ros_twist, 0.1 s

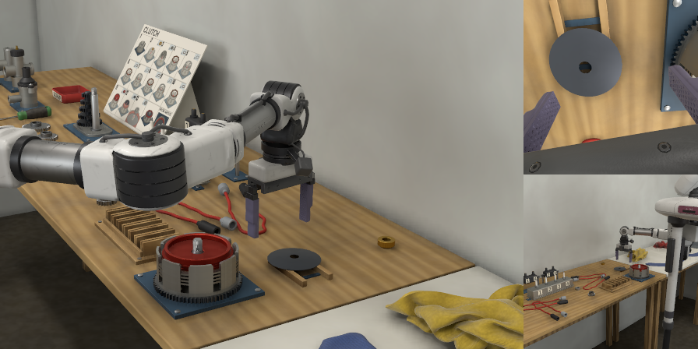R 773 40 95, 0 1 -100, -90 -43 -1, 110. Base. Camera 427 -1250 648, 22 92 -33, 97 -23 1

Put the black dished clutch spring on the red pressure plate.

twist: {linear: {x: 0.083, y: 0.034, z: -0.078}, angular: {x: 0.01, y: 0.03, z: -0.25}}
gripper: {position: 0.110}
cmd_vel: {linear: {x: 0.000, y: 0.000}, angular: {z: 0.00}}
